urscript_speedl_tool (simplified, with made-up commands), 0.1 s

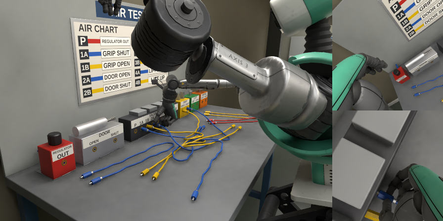R -44 368 1050, -54 77 -33, 43 59 68, 1, tips 18 35 106, 19 57 108, 7 45 63, -10 43 56, -22 42 51. L -87 -83 645, 0 100 0, 83 0 -56, 96, tips 15 12 123, 21 -106 124, 4 -106 125, -13 -107 122, -28 -104 102. Base. Camera 404, 0 27 96, 100 0 0

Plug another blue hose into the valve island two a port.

right: speedl(in_tool([0.022, -0.002, 0.001, 0.00, 0.00, 0.00]), a=5)
right: rq_move(255)
right: set_thumb([0.000, 0.000, 0.000])
right: set_index([0.000, 0.000, 0.000])
right: set_middle([0.000, 0.000, 0.000])
right: set_ring([0.000, 0.000, 0.000])
right: set_little([0.000, 0.000, 0.000])
left: speedl(in_tool([0.000, 0.000, 0.000, 0.00, 0.00, 0.00]), a=5)
left: rq_move(0)
left: set_thumb([0.000, 0.000, 0.000])
left: set_index([0.000, 0.000, 0.000])
left: set_middle([0.000, 0.000, 0.000])
left: set_ring([0.000, 0.000, 0.000])
left: set_little([0.000, 0.000, 0.000])
set_base([0.000, 0.000, 0.00])
